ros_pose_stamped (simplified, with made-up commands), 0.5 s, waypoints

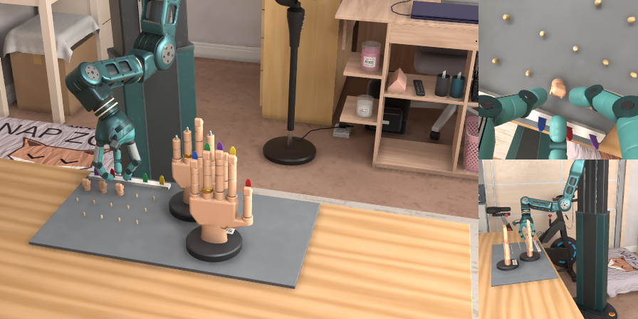R 310 -309 920, 0 0 -100, -78 -63 0, 27, tips 0 -22 152, 19 11 152, -19 11 152. Base. Camera 1778 -823 1792, -76 44 -48, 50 87 1
pose: {position: {x: 0.3097, y: -0.3086, z: 0.9201}, orientation: {x: -0.903, y: 0.430, z: 0.000, w: 0.000}}
gripper: {position: 0.0270}
thumb: {thumb_x: 0.0000, thumb_y: -0.0218, thumb_z: 0.1524}
index: {index_x: 0.0188, index_y: 0.0109, index_z: 0.1520}
middle: {middle_x: -0.0189, middle_y: 0.0109, middle_z: 0.1520}
base: {forward: 0.0000, left: 0.0000, turn_left: 0.000}

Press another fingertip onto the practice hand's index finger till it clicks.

pose: {position: {x: 0.3087, y: -0.3068, z: 0.8888}, orientation: {x: -0.908, y: 0.419, z: -0.001, w: 0.001}}
gripper: {position: 0.0269}
index: {index_x: 0.0187, index_y: 0.0112, index_z: 0.1520}
middle: {middle_x: -0.0191, middle_y: 0.0109, middle_z: 0.1520}
base: {forward: -0.0001, left: 0.0000, turn_left: 0.000}
